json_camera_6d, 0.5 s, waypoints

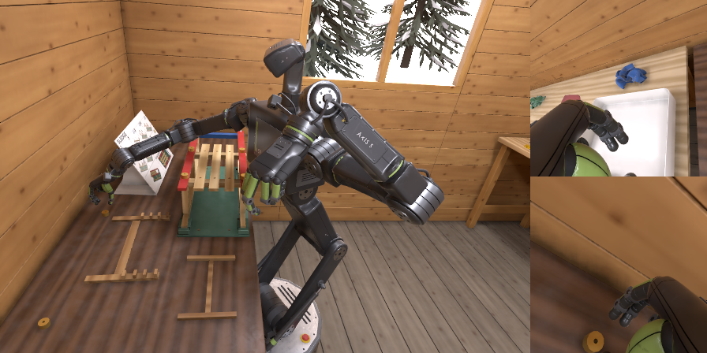R -654 100 1304, -7 87 49, -100 -8 1, 36, tips 15 21 125, 24 72 126, 6 73 126, -10 40 66, -22 39 60. L -3 52 633, -8 88 48, 75 -26 61, 33, tips 16 -23 124, 24 -71 126, 7 -71 125, -10 -40 66, -21 -39 60. Base. Camera 831, 7 -87 -48
{"right": {"position": [-0.654, 0.100, 1.304], "rotation": [-0.049, 0.487, -0.872, -0.997, -0.082, 0.010], "gripper": 0.036, "thumb": [0.015, 0.021, 0.125], "index": [0.024, 0.072, 0.126], "middle": [0.006, 0.073, 0.126], "ring": [-0.010, 0.040, 0.066], "little": [-0.022, 0.039, 0.060]}, "left": {"position": [-0.003, 0.052, 0.633], "rotation": [-0.657, -0.403, 0.637, 0.750, -0.263, 0.607], "gripper": 0.033, "thumb": [0.016, -0.023, 0.124], "index": [0.024, -0.071, 0.126], "middle": [0.007, -0.071, 0.125], "ring": [-0.010, -0.040, 0.066], "little": [-0.021, -0.039, 0.060]}, "base": [0.000, 0.000, 0.000]}

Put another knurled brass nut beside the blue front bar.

{"right": {"position": [-0.658, 0.143, 1.325], "rotation": [-0.072, 0.489, -0.869, -0.995, -0.099, 0.027], "gripper": 0.036, "thumb": [0.015, 0.022, 0.125], "index": [0.024, 0.072, 0.126], "middle": [0.006, 0.072, 0.125], "ring": [-0.010, 0.040, 0.066], "little": [-0.021, 0.039, 0.059]}, "left": {"position": [-0.002, 0.052, 0.634], "rotation": [-0.656, -0.402, 0.638, 0.750, -0.262, 0.607], "gripper": 0.033, "thumb": [0.016, -0.023, 0.125], "index": [0.024, -0.071, 0.125], "middle": [0.006, -0.071, 0.126], "ring": [-0.010, -0.041, 0.065], "little": [-0.021, -0.039, 0.059]}, "base": [0.000, 0.000, 0.000]}
